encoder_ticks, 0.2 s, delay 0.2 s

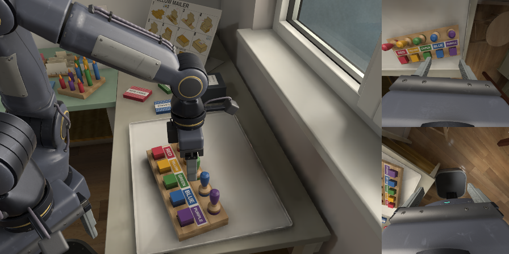R joints -58 35 -19 92 -5 68 43, 373 56 251, 0 0 -100, 0 -100 0, 110. L joints -45 34 -89 108 22 59 -3, 371 374 199, 0 0 -100, 71 -70 0, 70. Torso joints 484. Base. Camera 680 20 688, -50 59 -63, 77 64 -2
1384,2443,1829,3098,1997,2822,2540,110,1533,2435,1036,3275,2297,2718,2010,70,484,0,0,2048

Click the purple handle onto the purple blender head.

done
